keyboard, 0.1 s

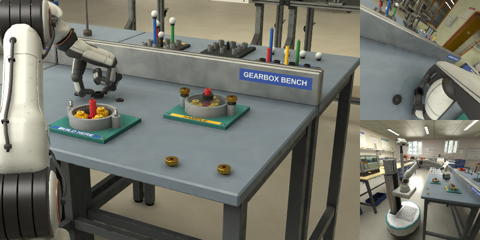R -237 530 1550, 5 100 3, 91 -6 41, 11, tips 25 43 154, 25 88 156, 9 63 90, -14 59 81, -31 59 73. Base. Camera 536, 0 36 93, 100 0 0

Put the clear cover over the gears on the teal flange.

> r7 x11 middle 0 1 -1 ring 0 2 0 little -1 1 -1
